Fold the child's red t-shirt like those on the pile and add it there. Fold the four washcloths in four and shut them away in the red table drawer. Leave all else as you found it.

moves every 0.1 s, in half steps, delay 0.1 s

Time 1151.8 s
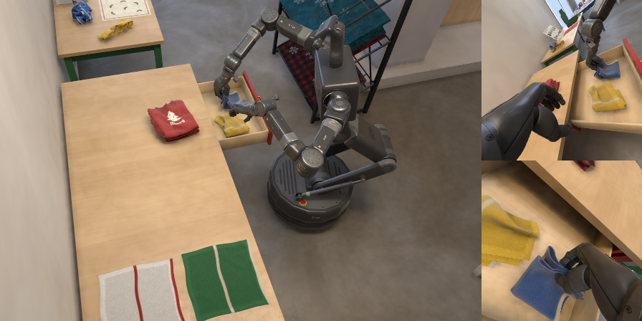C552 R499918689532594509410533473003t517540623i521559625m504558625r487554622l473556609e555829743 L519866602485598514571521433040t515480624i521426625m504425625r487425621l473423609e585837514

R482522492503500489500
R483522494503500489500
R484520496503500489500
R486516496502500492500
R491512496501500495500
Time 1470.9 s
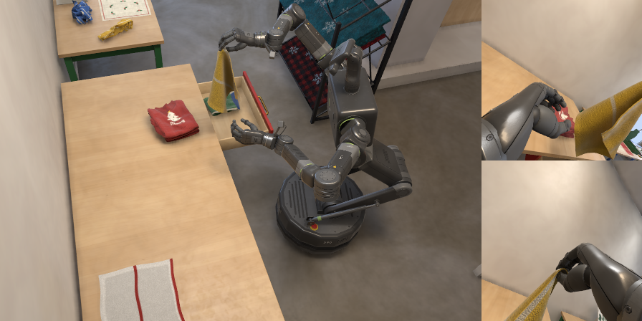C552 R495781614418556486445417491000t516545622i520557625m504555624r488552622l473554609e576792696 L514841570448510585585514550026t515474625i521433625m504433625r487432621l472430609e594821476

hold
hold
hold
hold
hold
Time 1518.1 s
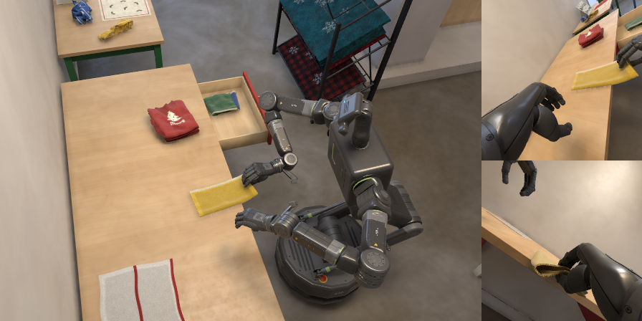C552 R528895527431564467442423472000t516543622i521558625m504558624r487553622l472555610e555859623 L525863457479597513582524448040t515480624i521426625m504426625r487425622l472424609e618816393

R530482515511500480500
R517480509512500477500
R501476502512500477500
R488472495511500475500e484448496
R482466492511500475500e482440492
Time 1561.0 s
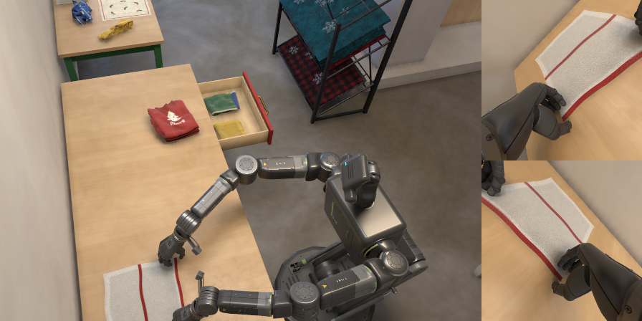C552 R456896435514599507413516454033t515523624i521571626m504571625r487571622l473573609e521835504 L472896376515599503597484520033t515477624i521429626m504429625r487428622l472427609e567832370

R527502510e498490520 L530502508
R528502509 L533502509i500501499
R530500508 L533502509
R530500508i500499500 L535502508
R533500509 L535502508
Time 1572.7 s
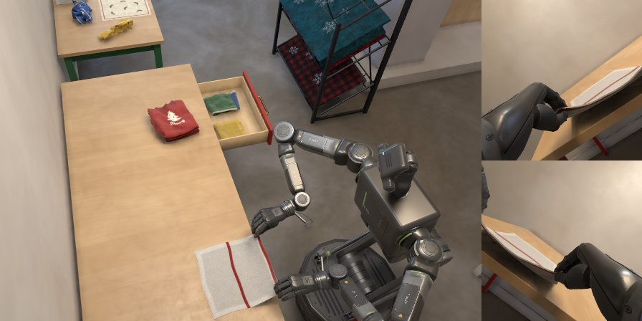C552 R535886460439572466437430466000t516541625i522552626m504551626r488546620l473549610e565847560 L553886402432572487571570514000t516456623i522443625m504447624r488450622l472447609e634840344

hold
R496490498502500499500 L496490498499500498500
R491478496502500496500 L491480496500500496500
R483464494503500494500 L483464494500500493500e499464498
R480456493505500493500 L480456493502500492500t501485493e500456500
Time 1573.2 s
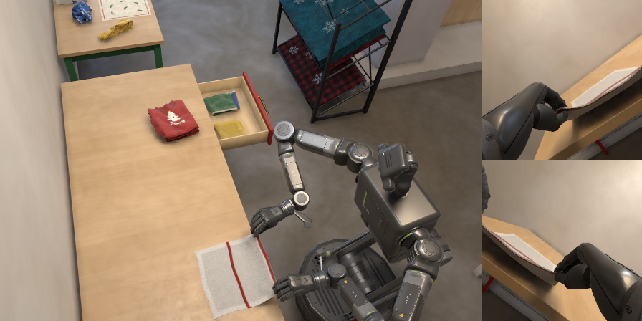C552 R533884459440573467436432465000t516541625i522552626m504551626r488546620l473549610e565846560 L552884402433573487572568514000t516456623i522443625m504447624r488450622l472447609e634839344

R477450493507500492500 L478450494501500490500
R478448490507500492500 L478448494503500489500
R481450491504500491500e495458496 L480450493503500489500
R481450491504500491500 L480448493503500489500
R483448494504500491500 L483448494501500490500e504456502
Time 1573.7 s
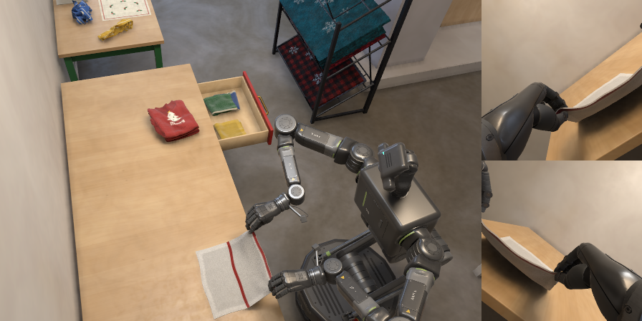C552 R528872457446579470431438462000t516541625i522552626m504551626r488546620l473549610e564836559 L546873400440579488578561515000t516456622i522443625m504447624r488450622l472447609e635828344

R484446493507500492500 L484446496501500490500e503454505
R486446496507500492500 L486448496502500492500e502458508
R488448495505500493500 L488448495502500492500e506460506
R491448496504500491500 L494448497501500490500e507460505
R494448497506500490500 L494446497501500490500e507460505
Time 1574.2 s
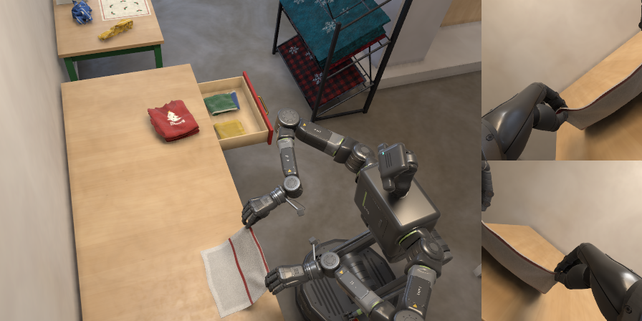C552 R524860456452584474426446460000t516541625i522552626m504551626r488546620l473549610e564826558 L542860399446584490582554516000t516456622i522443625m504447624r488450622l472447609e636818345

R495446499506500490500e501478497 L495446499503500489500e507462508
R495444499506500490500e504462491 L494444497504500491500e508462509
R495446499506502490500e504458491 L495446499502500492500
R495444496506502490500e504454486 L496446498501498490500
R496446498506502490500e505466488 L496446498501498490500e501476509
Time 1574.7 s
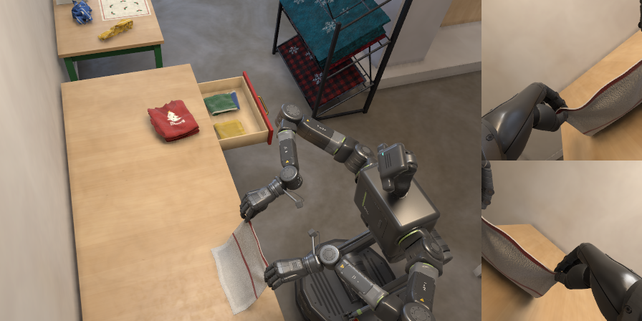C552 R522848456460589478421455458000t516541625i522552626m504550626r488546620l473549610e565817557 L541848398454588491587547517000t516456622i522443625m504447624r488450622l472447609e638808347

R496444498504500491500e505466488 L496444500501498490500e501470513
R496446498506500490500 L496448498501500490500e500470516
R496444498507500492500 L497442499502500492500
R499444498507502492500 L499442498502500492500
R500446500504502491500 L500444500502498492500
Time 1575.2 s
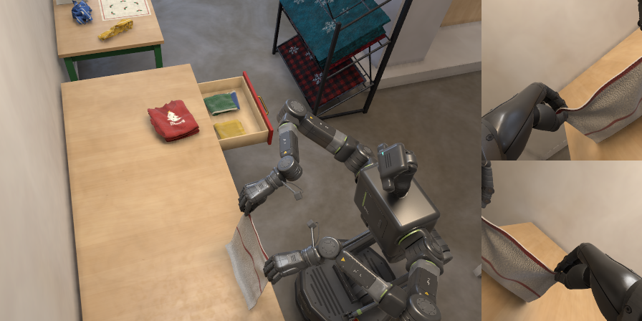C552 R521835455468593483418463456000t516541625i522552626m504550626r488546620l473549610e566809553 L540835398462592492590539518000t516456622i522443625m504447624r488450622l472447609e638801351

R500454500504500491500 L500456500500498493500
R500466500 L500466500501500495500
R502480499503500498500 L501480502
R503490501
R503496501500500500500 L503498501
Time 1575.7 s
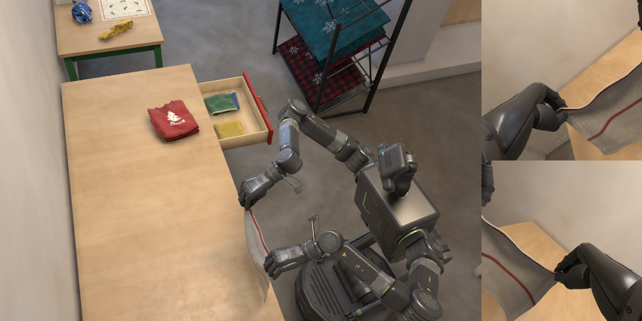C552 R521827455473595486416469456000t516541625i522552626m504550626r488546620l473549610e566804550 L540827398466594493592534519000t516456622i522443625m504447624r488450622l472447609e638797353

hold
hold
hold
hold
L504498500
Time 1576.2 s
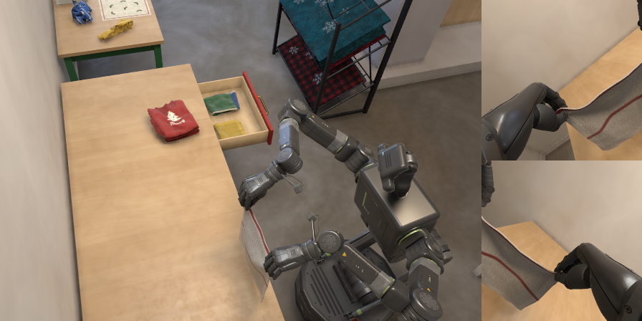C552 R521827455473595486416469456000t516541625i522552626m504550626r488546620l473549610e566804550 L540827398466594493592535519000t516456622i522443625m504447624r488450622l472447609e638797353

hold
hold
hold
hold
hold
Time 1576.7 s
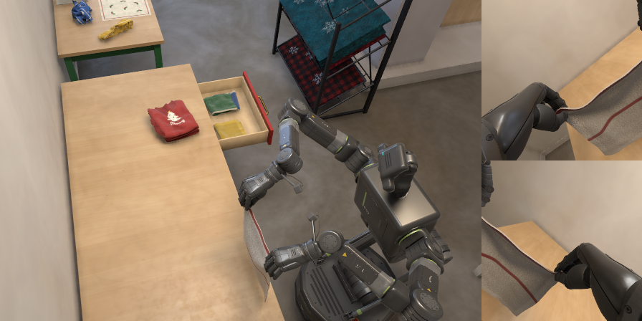C552 R521827455473595486416469456000t516541625i522552626m504550626r488546620l473549610e566804550 L540827398466594493592535519000t516456622i522443625m504447624r488450622l472447609e638797353

hold
B501500498
B502500491
R502498499 L501498502 B505500481
B507501470
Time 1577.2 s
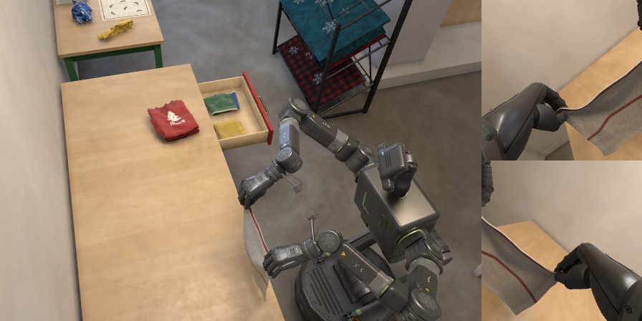C552 R520827457472595486415469457000t516541625i522552626m504550626r488546620l473549610e567804551 L538827400466594494592535517000t516456622i522443625m504447624r488450622l472447609e637797353

L499500503499500498500 B510501461
B512501453
B514501444
L503496501 B515501437
B517501431
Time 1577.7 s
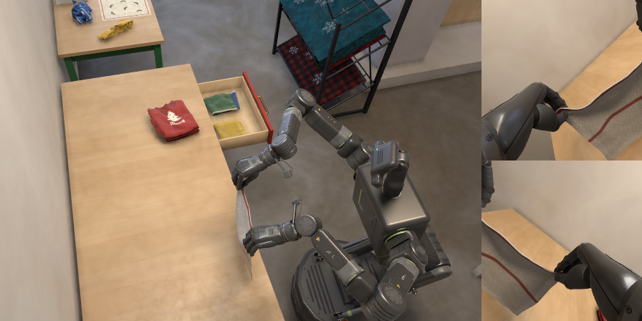C552 R513827483470595492408469474000t516541625i522552626m504550626r488546620l473549610e578804567 L520827424466594500594534499000t516456622i522443625m504447624r488450622l472447609e607796360

B518501425
B519501420
B520500419
B521500419
Ri497485494 B521501418
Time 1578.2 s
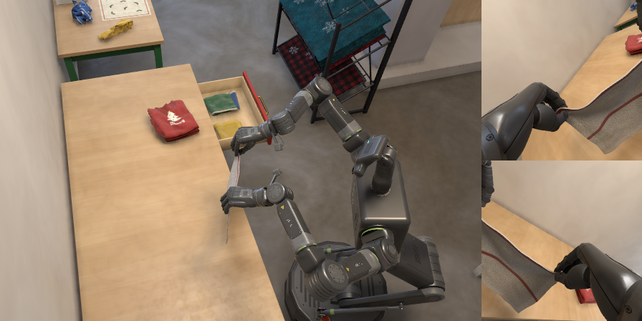C552 R513827525469595500405469501000t515541625i522552626m504550626r488546620l473549610e599804587 L503827466467594510590534472000t516456622i522443625m504447624r488450622l472447609e567796379

Lm500503499 B520501418
B519501421
B518501425
B517501430
L502498499 B516500436
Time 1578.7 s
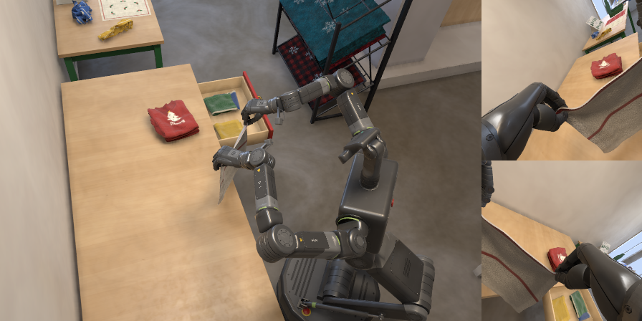C552 R525827563470595509409469528000t514541625i520552626m504550625r488546620l473549610e625804599 L498827510472594519578534448000t516456622i522443625m504448624r488450622l472447609e535796408

B514500444
B512501452
B509501461
B507501470
B505500480
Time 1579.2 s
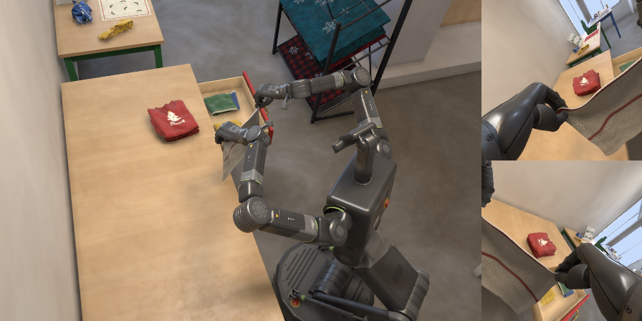C552 R536827583472595514415469542000t514541625i520552626m504550625r488546620l473549610e639804602 L501827535475594523569534436000t516456622i522443625m504448624r488450622l472447609e523796427

B503500490
hold
hold
hold
hold
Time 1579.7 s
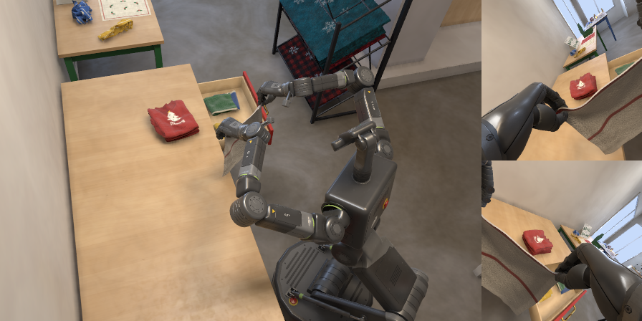C552 R538827586473595514416469544000t514541625i520552626m504550625r488546620l473549610e642804603 L502827539475594524567534434000t516456622i522443625m504448624r488450622l472447609e520796432

hold
hold
hold
hold
hold
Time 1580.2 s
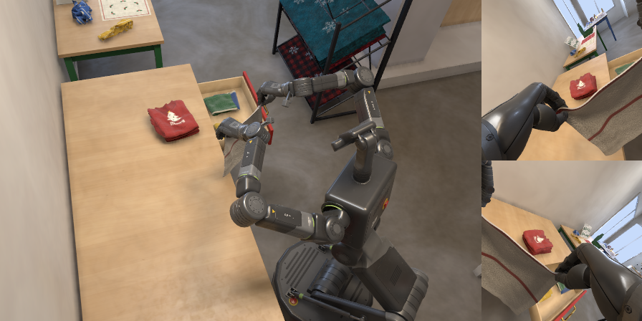C552 R538827586473595514416469544000t514541625i520552626m504550625r488546620l473549610e642804603 L502827539475594524567534434000t516456622i522443625m504448624r488450622l472447609e520796432

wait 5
R485496490500502500500 L483498491500502500500
R468496481499506498500 L460498484500504500500
R445498469499510498500 L431498473499508498500
R431498461498512497500 L414498467499510498500
R425498456498512497500 L407498464499512498500
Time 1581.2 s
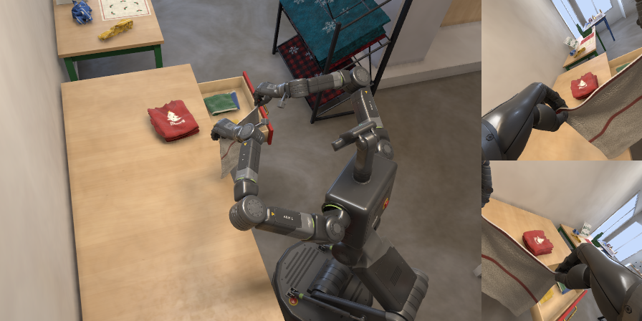C552 R532827584474595515417470548000t514541625i520552626m504550625r488546620l473549610e635803600 L495827536476594524566533432000t516456622i522443625m504448624r488450622l472447609e519799429

R430496455498514497500e415478450 L410498465497512499500e494522478
R437496456497514499500e423480448 L416496468497512499500
R442496455497514499500e429484446 L422496469497512499500
R447496457499514498500 L426498472499512498500
R450498458498514497500 L429498474499512498500
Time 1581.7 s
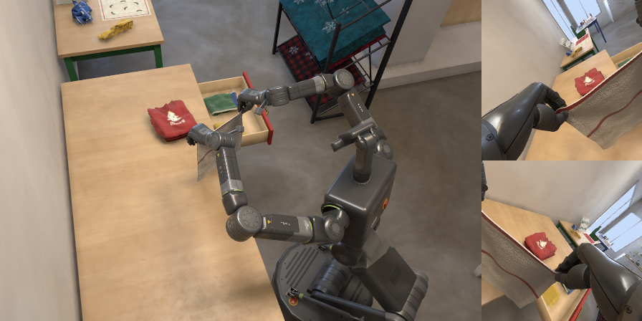C552 R514827572478597515423474558000t514541625i520552626m504549625r488546620l473549610e612798585 L471827528481595524558530425000t517456622i522443625m504448624r488450622l472447609e516806424

R454498457498514497500 L435500476497512499500
R460498459497514499500 L440500477497512499500
R464496458497514499500 L447500480497512499500
R470496460497514499500 L452500482497512499500
R474498460498512497500 L458498483498510501500
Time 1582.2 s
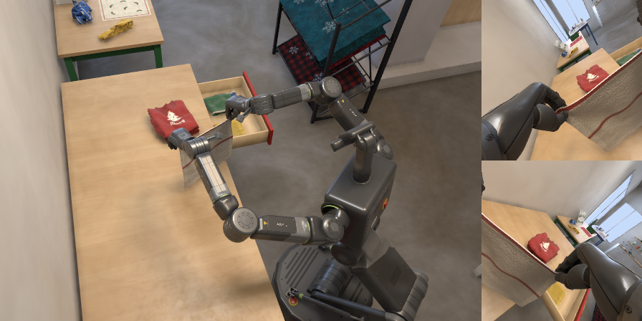C552 R503827562482597515429477567000t514541625i520552626m504549625r488546620l473549610e601797574 L457828522485596524552528419000t517456622i522443625m504448624r488450622l472447609e514810427

R479498459498512497500 L461498485498510501500
R484498461498514497500 L468500489497510499500
R489496462497514499500e465514451 L473500490497512499500
R495496464497514499500e471512454 L482500492497512499500
R500498465496512498500 L487500494497512499500
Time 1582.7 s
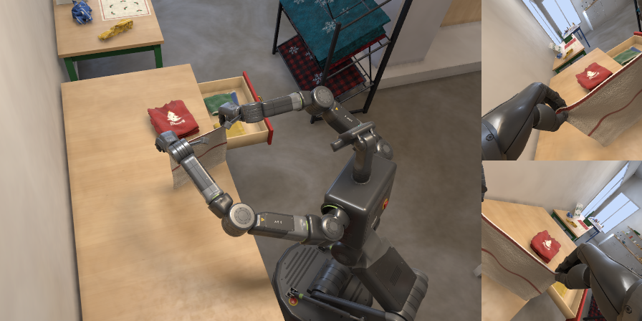C552 R497827551487598515437480575000t514541625i520552626m504549625r488546620l473549610e590799559 L446829518488597524543526414000t517456622i522443625m504448624r488450622l472447609e513813435

R506498466498512497500 L494502497497510499500
R511498468498510497500 L500502496497508499500
R517502465496506498500 L508504486495504499500
R520506463496502498500 L515506475495502499500
R523512461496500498500 L524510463495500499500
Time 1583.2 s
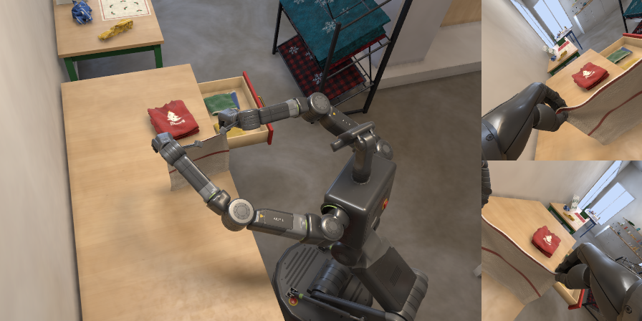C552 R499827544491599513443484581000t514541625i520552626m504549625r488546620l473549610e588799553 L445830517491597522537524410000t517456622i522443625m504448624r488450622l472447609e513814438

R526516457495500496500e500496493 L529514455495500499500e500504440
R528520456495500496500e500494493 L530518448495500499500e501506434
R529520458495500496500e499498494 L530520448496500498500e503508438
R527522459495500496500e496504493 L530522452495500496500
R525524460494500497500 L528522456494500497500
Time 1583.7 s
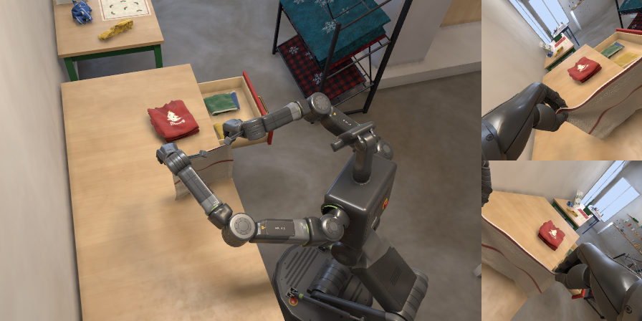C552 R505832532494599510443488581000t514541625i520552626m504549625r488546620l473549610e588798552 L451835504493598517538519409000t516456622i522443625m504448624r488450622l472447609e514816420

R523524461494500497500 L525522460494500497500
R525526460 L525524460494500497500
R524528458495500496500 L525526460494500497500
R524528458495500496500 L523528461492500498500
R524528463495500496500 L523530461492500498500
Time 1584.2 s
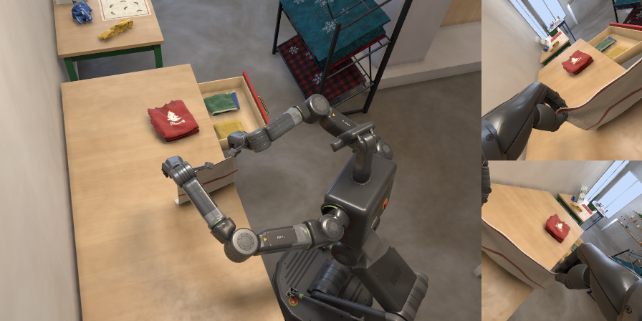C552 R510839522496600505442493581000t514541625i520552626m504549625r488546620l473549610e586800551 L457842494495599512538513409000t516456622i522443625m504448624r488450622l472447609e516819409

R524532463495500496500 L522532462494502497500
R523532464495500496500 L523530464494500497500
R520532463496500498500 L523532464
R521532465496500498500e493510488 L523532464496500498500
R522534466496500498500 L521534465496500498500e515512466
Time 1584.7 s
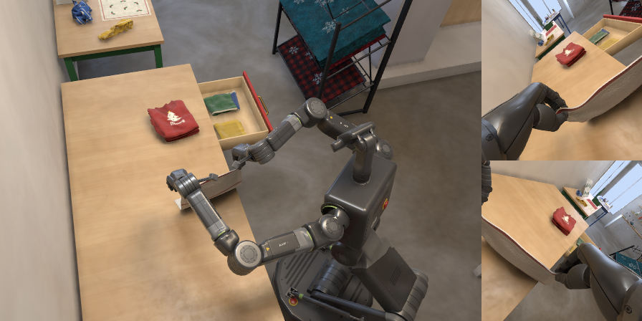C552 R515847512499600502442498582000t514541625i520552626m504549625r488546620l473549610e584803549 L462850484497600507539508408000t516456622i522443625m504448624r488450622l472447609e520824400

R522536466496500498500 L520534467495500499500
R522538466496500498500 L520534467495500499500
R520538467496500498500 L522538466
R519538468495500496500 L520538467496502498500
R519540468495500496500 L520538467495500499500
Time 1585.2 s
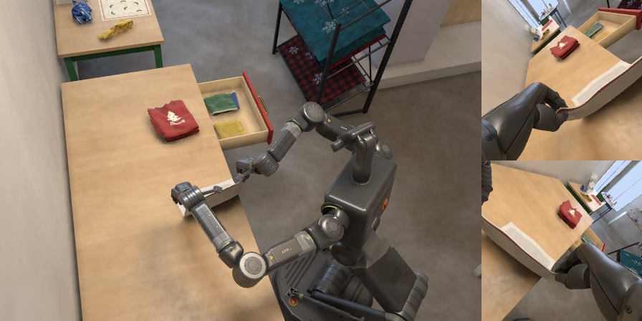C552 R519856504501600499442501582000t514541625i520552626m504549625r488546620l473549610e582806547 L466859477498600504539504408000t516456622i522443625m504448624r488450622l472447609e523826394

R520538470496500498500 L518538471495500499500
R516532477497500499500 L515532475496500498500
R513524483497500499500 L512524481
R508512490
L505502497
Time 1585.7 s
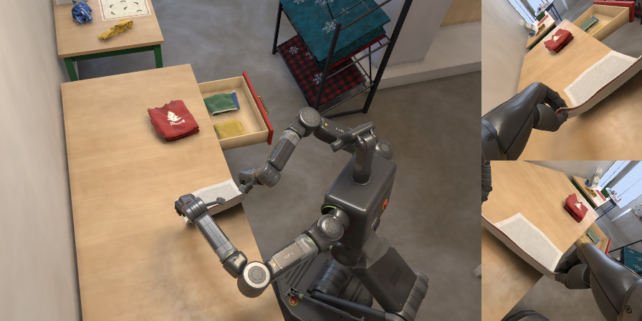C552 R523865498503600496442505581000t514541625i520552626m504549625r488546620l473549610e580811545 L469868470500600501538501408000t516456622i522443625m504448624r488450622l472447609e526829388

hold
R503498501
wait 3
L504496502498500501500
hold
R504498502 L504496502
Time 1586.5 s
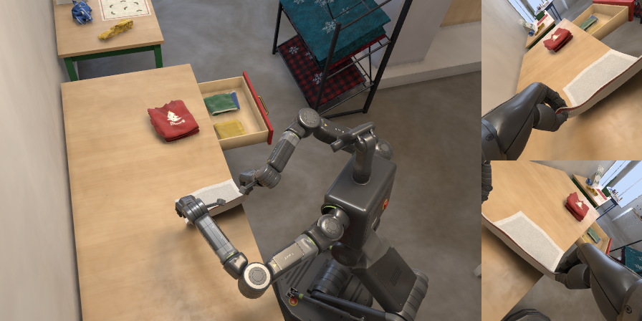C552 R523866497503600496442505581000t514541625i520552626m504549625r488546620l473549610e580812545 L470868469500600500538500408000t516456622i522443625m504448624r488450622l472447609e526830388

hold
hold
hold
R500500507497500499500 L500500507499500498500
R496504516496500498500 L496502516496500498500
R490508527494502497500 L492508526494500497500
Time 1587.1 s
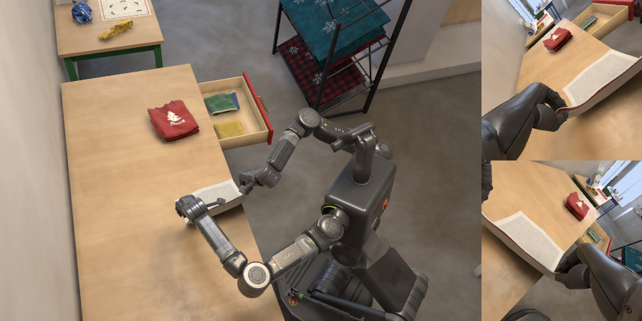C552 R523866498504600495442506581000t514541625i520552626m504549625r488546620l473549610e580812546 L469868470501600500538499408000t516456622i522443625m504448624r487450622l472447609e526829388

R487512533494502497500e502510520 L489510532492500498500
R486516536493502495500e502510520 L488512535490502499500
R486516536493502495500 L486512536489502497500
R486516536493502495500 L487514533491502496500e476486546
R488518535493502495500 L487516533491500496500
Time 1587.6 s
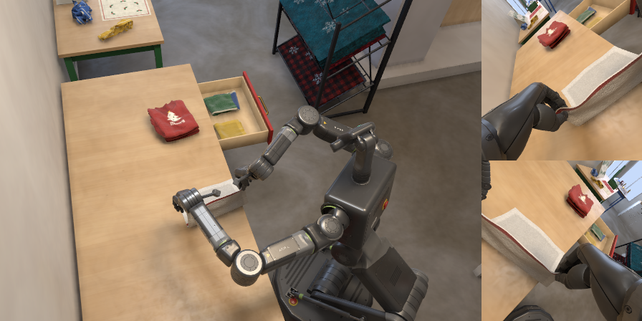C552 R519870506507599489444513582000t514541625i520552626m504549625r488546620l473549610e581815551 L466872478503600492537491408000t516456622i522443625m504448624r488450622l472447609e520828397

R488520535493502495500 L487514533492500498500
R488518535493502495500 L489516532489500497500
R487518533493502495500 L489516532489502497500
R489520532493502495500 L489518532492502498500
R488522530494502497500 L489518529492500498500
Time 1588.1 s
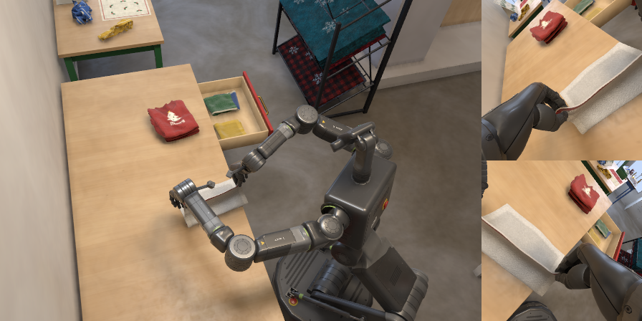C552 R515876514512598482446522581000t514541625i520552626m504550625r488546620l473549610e581820557 L462877486507598483536482408000t516456622i522443625m504448624r488450622l472447609e514826412

R489522529494502497500 L489520529494498497500
R489522529494500497500 L491520528495498499500
R490524531494500497500 L491520528495500499500
R489524529494500497500 L491520528493500500500
R489524529495502496500 L489522529492500498500
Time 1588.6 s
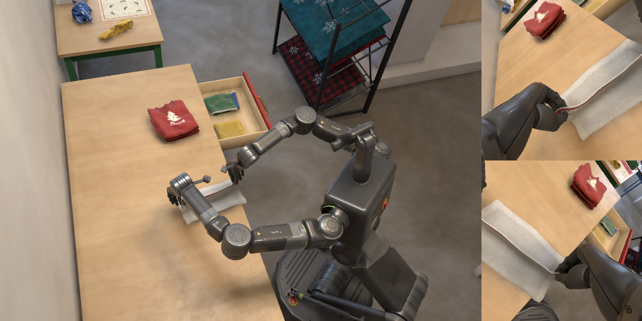C552 R512882521515596476447528580000t514542625i520552626m504550625r488546620l473549610e582825561 L459883493509597478536476410000t516456622i522443625m504448624r488450622l472447609e512827422

R489526529495502496500 L488524528
R491528528495502499500t503524490e499536505 L490526527495500499500
R490528527495500499500e498538504 L491526524495498499500
R490528527494500497500 L492524526492498498500
R490530527494500497500 L492528526
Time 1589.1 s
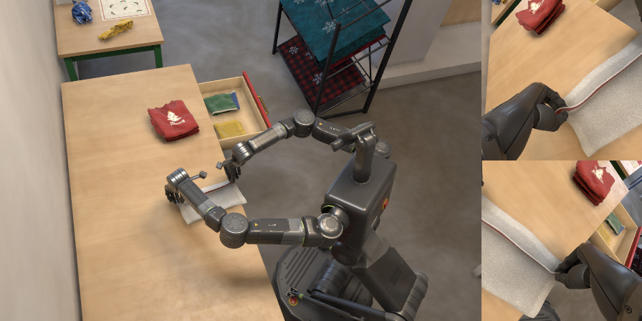C552 R509888528518594472449533579000t514542625i520552626m504550625r488546620l473549610e582831562 L456889499511596473536471411000t516456622i522443625m504448624r488450622l472447609e510829432

R492530526495502496500 L492526526495500499500
R493524520496502498500 L495522519495500499500
R496516514 L496514514
R500508507 L500506507
R502502503500500500500
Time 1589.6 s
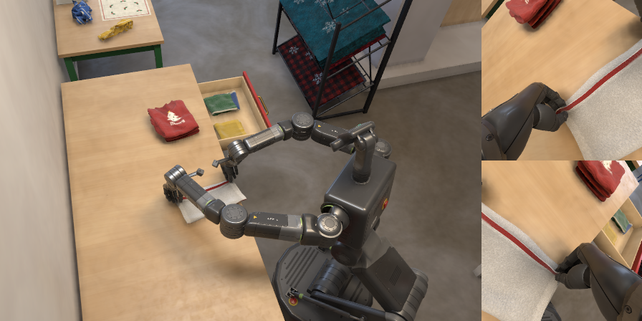C552 R507895532520593469450537579000t514542625i520552626m504550625r488546620l473549610e582836562 L454895503513594469536466413000t516456622i522443625m504448624r488450622l472447609e510833443

L503498501500500500500
hold
hold
hold
L504496500
hold
